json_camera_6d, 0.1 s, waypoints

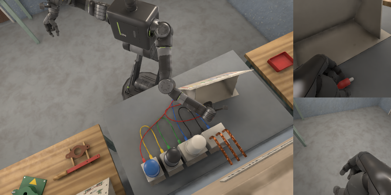R -603 -416 1198, 21 83 51, -93 1 36, 16, tips 15 25 124, 15 69 126, 7 44 74, -10 40 66, -22 39 60. L 465 94 1281, 50 43 75, 13 82 -56, 15, tips 15 -25 124, 15 -67 125, 6 -43 75, -10 -40 66, -21 -39 59. Base. Camera 2089, -6 -41 -91
{"right": {"position": [-0.603, -0.416, 1.198], "rotation": [-0.293, 0.553, -0.780, -0.933, 0.013, 0.360], "gripper": 0.016, "thumb": [0.015, 0.025, 0.124], "index": [0.015, 0.069, 0.126], "middle": [0.007, 0.044, 0.074], "ring": [-0.010, 0.040, 0.066], "little": [-0.022, 0.039, 0.060]}, "left": {"position": [0.465, 0.094, 1.281], "rotation": [0.859, -0.371, -0.352, 0.128, 0.822, -0.555], "gripper": 0.015, "thumb": [0.015, -0.025, 0.124], "index": [0.015, -0.067, 0.125], "middle": [0.006, -0.043, 0.075], "ring": [-0.010, -0.040, 0.066], "little": [-0.021, -0.039, 0.059]}, "base": [0.000, 0.000, 0.000]}

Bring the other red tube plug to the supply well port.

{"right": {"position": [-0.603, -0.416, 1.198], "rotation": [-0.293, 0.555, -0.778, -0.933, 0.012, 0.359], "gripper": 0.017, "thumb": [0.015, 0.025, 0.125], "index": [0.015, 0.069, 0.126], "middle": [0.007, 0.044, 0.075], "ring": [-0.010, 0.040, 0.066], "little": [-0.021, 0.039, 0.060]}, "left": {"position": [0.465, 0.095, 1.283], "rotation": [0.859, -0.377, -0.346, 0.136, 0.820, -0.556], "gripper": 0.008, "thumb": [0.015, -0.031, 0.124], "index": [0.015, -0.064, 0.125], "middle": [0.006, -0.043, 0.075], "ring": [-0.010, -0.040, 0.066], "little": [-0.021, -0.039, 0.059]}, "base": [0.000, 0.000, -0.001]}
